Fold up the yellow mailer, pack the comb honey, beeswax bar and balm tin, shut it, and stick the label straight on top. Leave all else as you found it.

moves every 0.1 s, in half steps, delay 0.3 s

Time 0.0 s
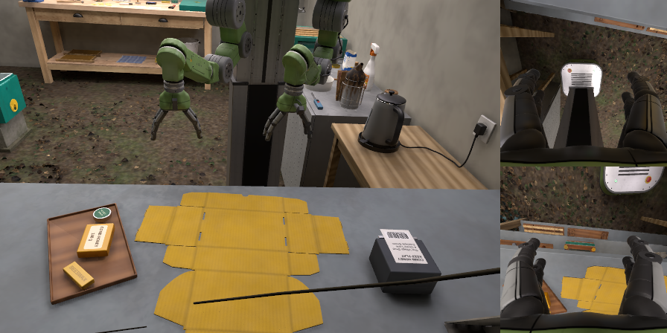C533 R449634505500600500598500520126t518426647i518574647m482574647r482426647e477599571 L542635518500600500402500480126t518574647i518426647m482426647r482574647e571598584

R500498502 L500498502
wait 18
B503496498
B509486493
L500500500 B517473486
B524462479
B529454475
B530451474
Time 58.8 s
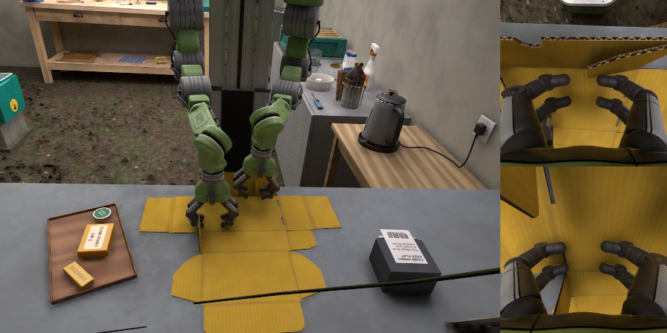C533 R485669437501600494600500509045t518469630i518531630m482531630r482469631e464602514 L514663465493600503599507509034t518525631i518474631m482474631r482527630e538608537

L526454478t500486493i500520489m500520489r500480489
Ri500517507 L530454476t500488495i500516492m500516492r500484492
L545460467504500502500t500506505i500489508m500490508r500510508e514474469
L559464458508500505500i500486509m500488508r500511508e521472455
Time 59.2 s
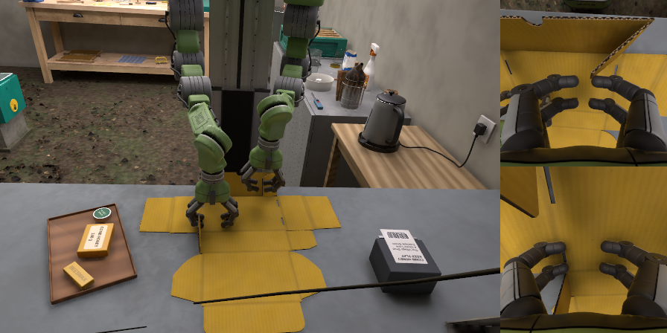C533 R485669437501600494600500509045t518469630i518530630m482531630r482469631e464602514 L519653460493600499599507511009t518515627i518489625m482489625r482512625e539604534

L574468449510500507500m500489507
L580476444509500509500m500495502
Rt500490506 L578492444509500509500m500498501
L572512445510500507500
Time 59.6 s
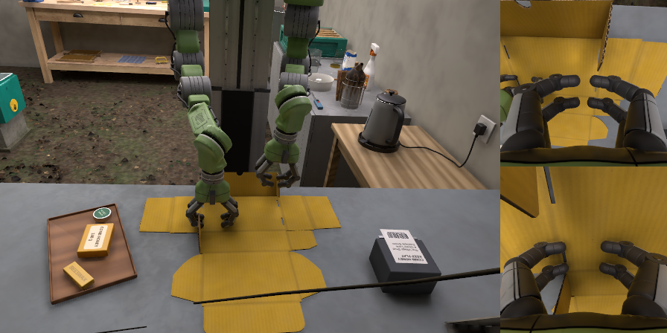C533 R485669437501600494600500509045t518469630i518531630m482531630r482469631e464602514 L530644454490600502599509511015t518517630i518485629m482485629r482515629e542598528

L562544451508498505500
L551570456504498504500
L541586461502500504500
L532588468502500502500
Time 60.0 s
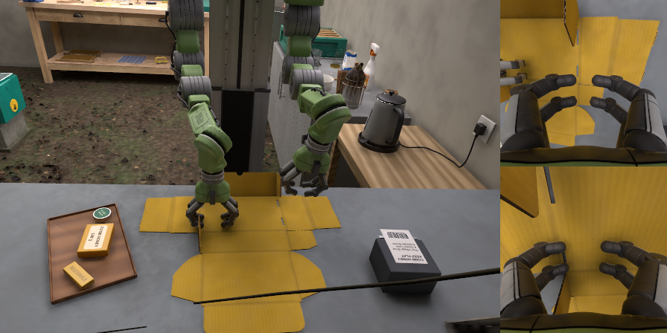C533 R485669437501600494600500509045t519469630i518530630m482531630r482469631e464602514 L544642445485598509598514511020t518518631i518482630m482482631r482518630e550591514

Ri500518507 L522582480
L511572487
L503552492
L496536494
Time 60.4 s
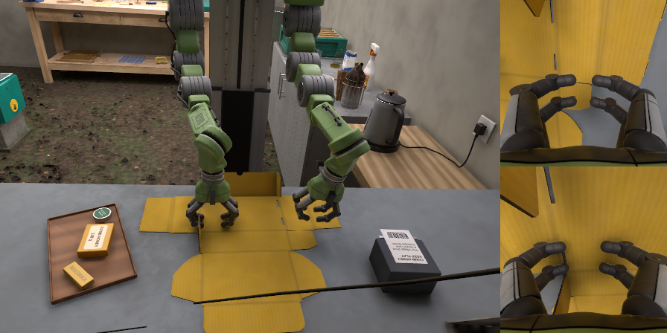C533 R485669437501600494600500509045t519469630i518530630m482531630r482469631e464602514 L554660437481597513598518513020t518518631i518482630m482482631r482518630e556592505

L490522495
L488512495
L486508495
L484508495r500501501
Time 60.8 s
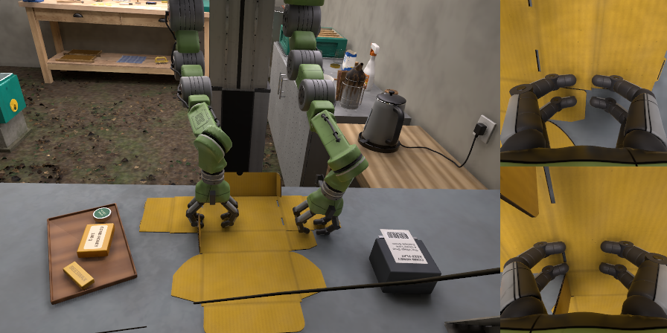C533 R485669437501600494600500509045t519469630i518530630m482531630r482469631e464602514 L555668436481597513598517513020t518518631i518482630m482482631r482518630e557594503

Rt499490506 L484506497
L488506497r500501502
hold
Ri500519507 Lr500498501
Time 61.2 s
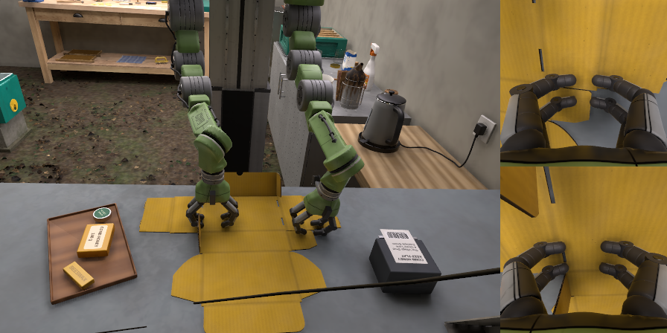C533 R485669437501600494600500509045t519469630i518530630m482531630r482469631e464602514 L553669436482598512598517513020t518518631i518482630m482482631r482517629e556595503

hold
L494510498r500497501
hold
Rt500490506 Lr500496500
L492504497r500496500
L492498497
L490488497r500495499
L486476497r500494498
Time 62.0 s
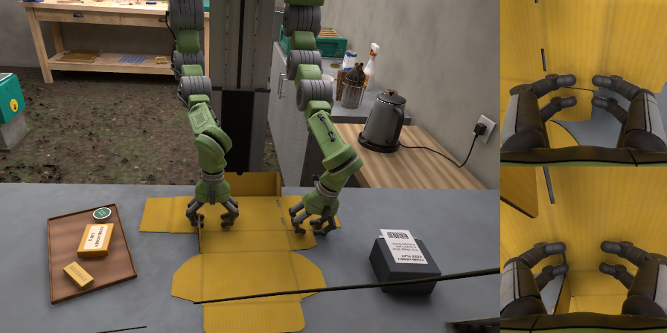C533 R485669437501600494600500509045t518469630i518530630m482531630r482469631e464602514 L552669436482598511598517513020t518518631i518482630m482482631r482520631e555595503

L482470497498500500500r500493497
L478470496496502500500r500491497
Ri500520507 L474474496496502502500r500490496
L470476494496502502500r500489495
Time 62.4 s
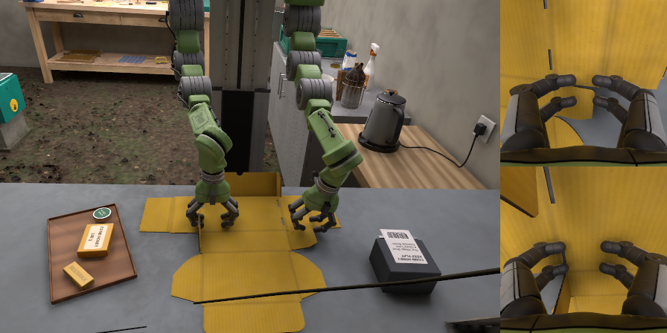C533 R485669437501600494600500509045t518469630i518530630m482531630r482469631e464602514 L551664436482598511598517513020t518518631i518482630m482482631r482522633e555594503

L464480493496502502500r500488495
L460482493r500488495e483504509
Rt500491506 L458488493500502500500r500488497
L456492493500502500500
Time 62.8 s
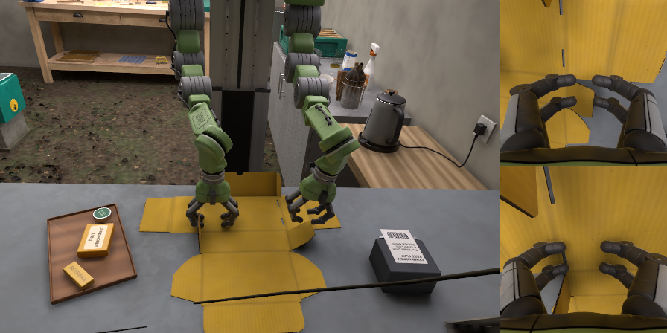C533 R485669437500600494600500509045t518469630i518530630m482531630r482469631e464602514 L548657435482598507598517512020t518518631i518482630m482482631r482522631e553594506

L457496491r500496502
Ri500520507 L461498491r500501504
L460500493r500504505
L462504493r500507505
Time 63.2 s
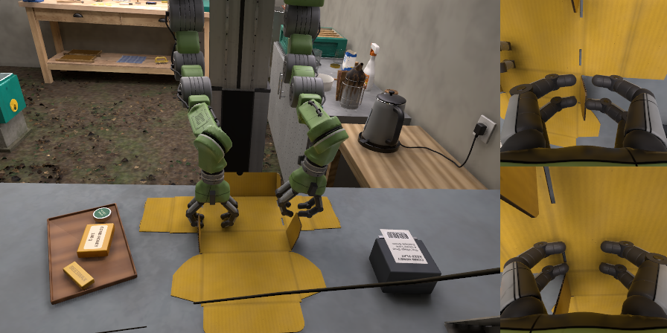C533 R485669437501600494600500509045t519469630i518531630m482531630r482469631e464602514 L540653435483598504598517512020t518518631i518482630m482482631r482509625e550594508

L472514494500500498500r500508505
L482524495498500496500r500508505
Rt499490506 L488532493499500492500r500510505
L491532489495500490500
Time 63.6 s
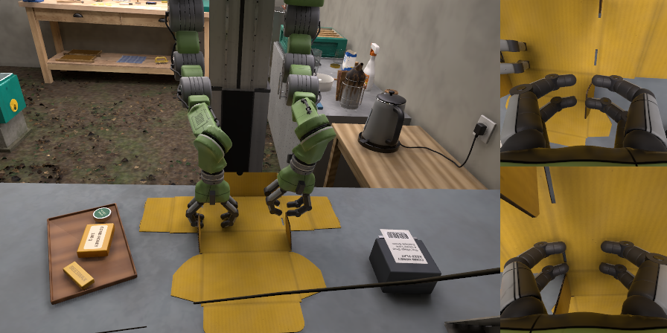C533 R485669437501600494600500509045t519470630i518531630m482531630r482469631e464602514 L534652434482598505598517511020t518518631i518482630m482482631r482510628e546593507

L485524481489500487500r500504501
L478522476487500487500
Rt500489506 L472520474487500487500
L472520474487500489500r500499499
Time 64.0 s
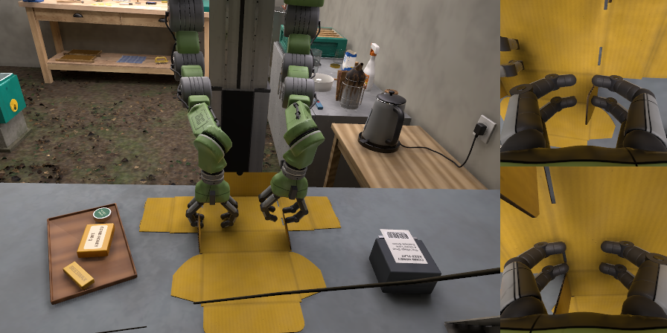C533 R485669437501600494600500509045t518469630i518531630m482531630r482469631e464602514 L531657432489599501599511511020t518518631i518482630m482482631r482520632e544595507

L471526480491500491500r500498498
L471530486492500493500r500497498
L475530488r500497498
Ri500519507 L479530488r500497499
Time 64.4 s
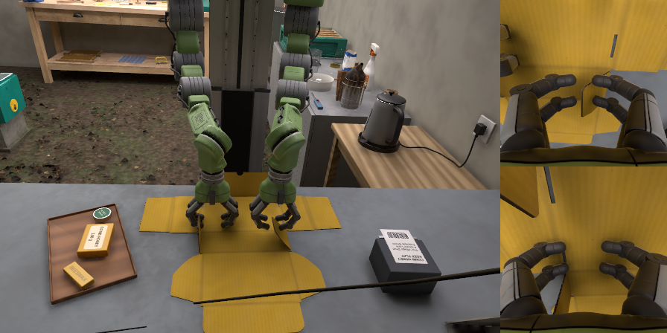C533 R485669437501600494600500509046t518469630i518531630m482531630r482469631e464602514 L526661428497600492599503510020t518518630i518482630m482482631r482522633e539598508

L483524491
L489516491t500498499
L495508492t500497499
hold
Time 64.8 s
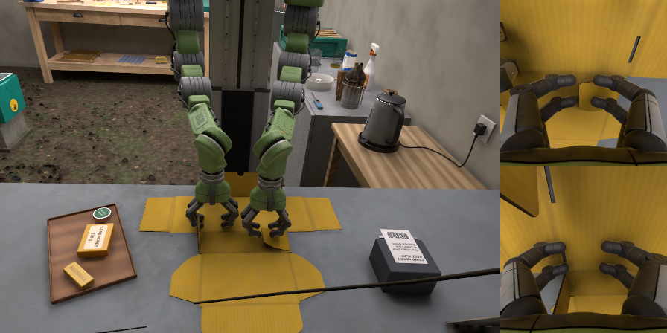C533 R485669437501600494600500508046t519469630i518531630m482531630r482469631e464602514 L521667427500599490599501510022t519520631i518482630m482482631r482519631e536599508

Ri500518507
Lt500496499
hold
Rt499490506 Lt499496499
Lt499496499
R497538508 L501494490
R498530506 L507484488500502502500
R498516506 L517472489502502502500
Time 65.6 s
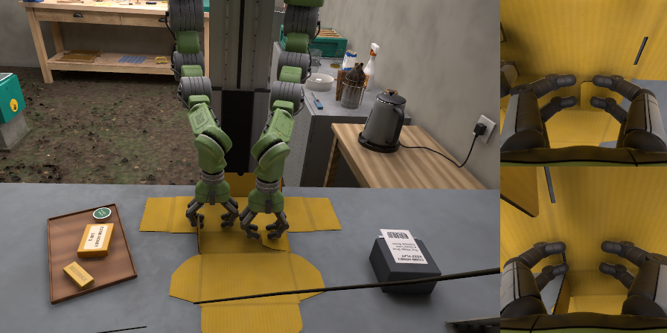C533 R485669437501600494600500508046t518469630i518531630m482531630r482469631e464602514 L521668427500599490599501510021t519519631i518482630m482482631r482518630e535599508

R501504508 L524464496504502504500
R515498513t500492504i500514505 L532464504508502507500
R529496520t500495502i500508503 L535470513510502507500t500502501
R544498527t501500500i500502501 L539480513510500503500
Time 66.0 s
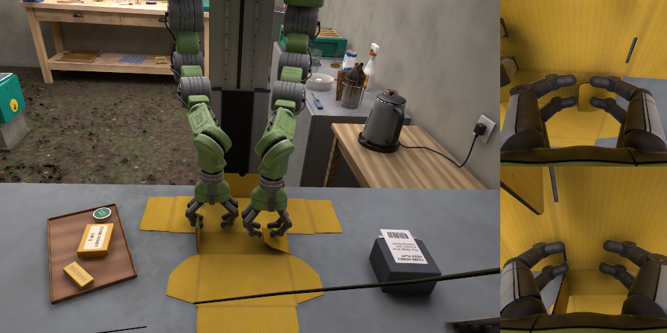C533 R485669436501600495600499508054t518466633i518536633m482531630r482469631e464602514 L523664425499600491600502509016t518515629i518482630m482482631r482518630e536599507

R552502530t501503500i500498500 L539490509508500499500t501503501
R544510525t500507497i500495498 L540494503506500496500
R531518518t500507497i500494498 L538498499504500494500
R515528513t500505497i500495498 L532500498504500494500
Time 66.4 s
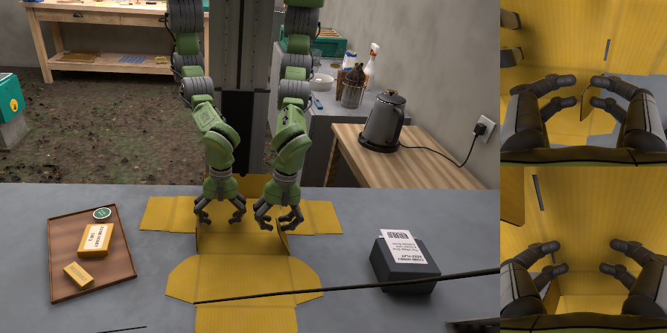C533 R492668440501600494600500509067t518461636i518544636m482531630r482469631e465602516 L530659427496600496599505509018t518516630i518482630m482482631r482518630e540596507

R505536508t500503499i500496499 L522500500504500494500
R501538508t500503500i500497500 L512500501
R499540508i500497502
Ri500496503
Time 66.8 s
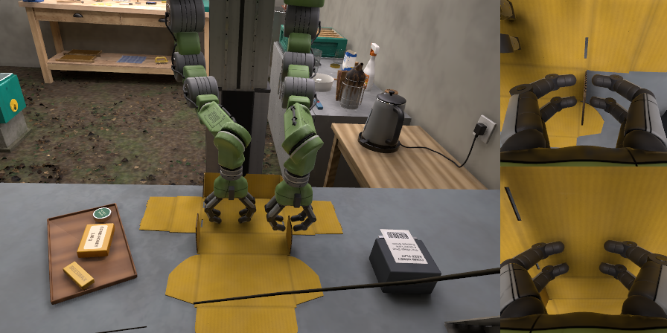C533 R497669442501600493600500509052t518467631i518535631m482531630r482469631e468602518 L537658427499600500600501509020t519518630i518482630m482482631r482518630e543593504

Rt500503502
Ri500495504
Rr500501500
Rt500503503
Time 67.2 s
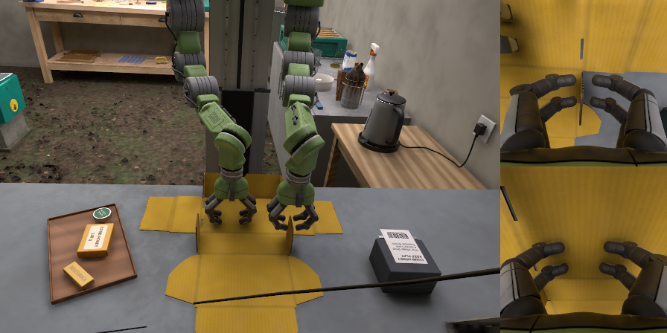C533 R498670442501600493600499509050t518468629i518534629m482531630r482469630e468602517 L538658427500600501600500509020t519518630i518482630m482482631r482518630e543592503

Ri500494505
Rt500503504 L498500500
L498498500
Ri500494505
Rt500503504i500493505
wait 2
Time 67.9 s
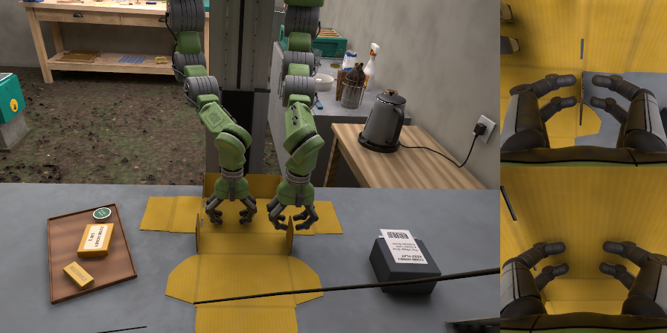C533 R498670442501600494600499509048t518469630i518533629m482531630r482469630e469602517 L538658427500600501600500509020t519518630i518482630m482482631r482518630e543592503

Lt500510507i500506502m500506502r500494502
Li500502503m500510495r500490495
Li500500503m500510494r500490494
Rt500502504i500493505 Lt500503503i500497504m500510494r500490494
Li500497503m500509493r500491493
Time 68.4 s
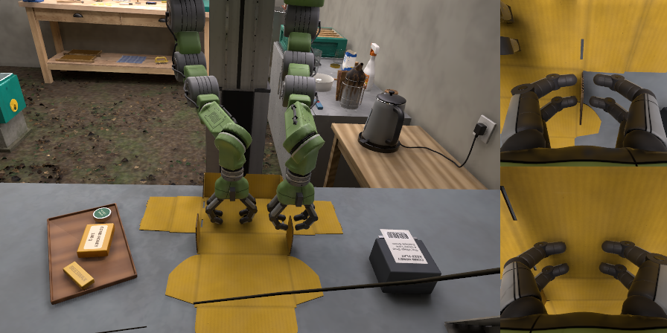C533 R498669442501600494600499509046t518469630i518532630m482531630r482469630e469602516 L538658427500600501600500509021t519520633i518483631m482483631r482517631e543592503

Li500497503m500509493r500491493
Ri500494504 Lt500501501i500497503
Li500497503
Li500496503r500491494
Li500496503
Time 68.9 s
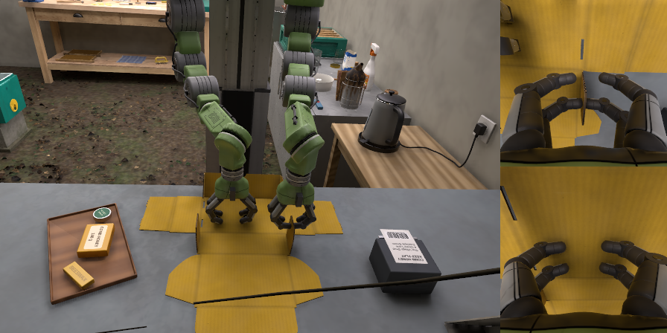C533 R498669442502600494600499509046t519469631i518531631m482531630r482469630e469602516 L538658427500600501600500509032t519529639i518481637m482492626r482508626e543592503

Li500496503
hold
Rt500501503
L500498504498502500500
Ri500495503 L499496510
L496496520498504500500
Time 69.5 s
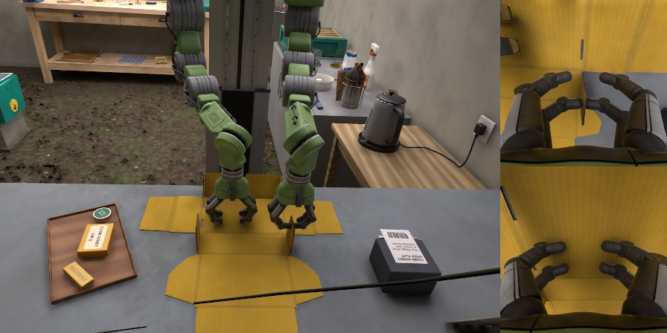C533 R498669442502600494600499509046t519469631i518531631m482531630r482469630e469602516 L538658427500600501600500509039t519530640i518475642m482492626r482508626e543592503

Rt499501503 L496494528498506500500
L495496536498504500500
R493540510e497518512 L497500538e501536540
Rt500501504 L497506540498500500500e501534540
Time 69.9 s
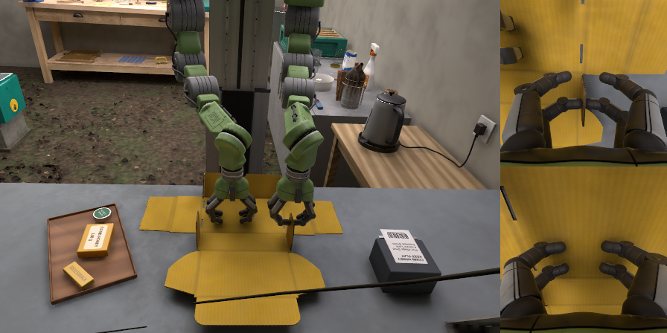C533 R498669442502600494600499509045t519469630i518531630m482531630r482469630e469602516 L538657430500600499600500506039t519530640i518475642m482492626r482508626e543595506

L497510538e501530540
L497514538
Rt500500504 L497518536500500498500
L498522532
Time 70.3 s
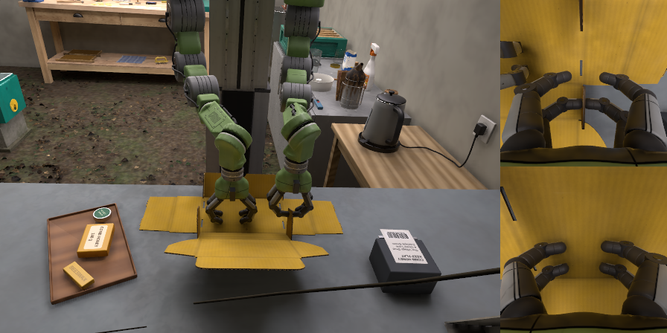C533 R498669442501600494600499508045t518470630i518531630m482531630r482469630e469601516 L538656437500600496600500505039t519530640i518475642m482492625r482508626e543602515

Ri500496504 L498526530500500500500
L498528528498498500500
Ri500497504 L498532526
Rt500499504 L498534522500500500500
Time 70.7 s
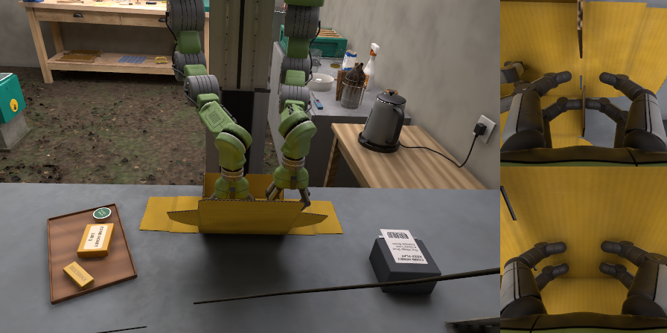C533 R498669442501600494600499509045t518470630i518531630m482531630r482469630e469601516 L537659443501600495600500505039t519530640i518475642m482492625r482508626e543607522

L499536518500500500500
Rt500499504 L501534514
Rt500499505 L501532510
L502528506i500497503
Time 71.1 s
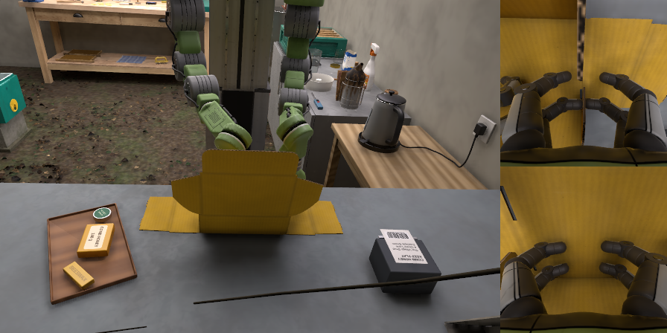C533 R498669442501600494600499509045t518470630i518531630m482531630r482469630e469601516 L537664449500600493600500505039t519530640i518475642m482492624r482509626e544611528

Rt500498505 L502528506i500498503
Ri500497504 Li500500503
L504528506
Ri500498504 Lt499499498i500500503
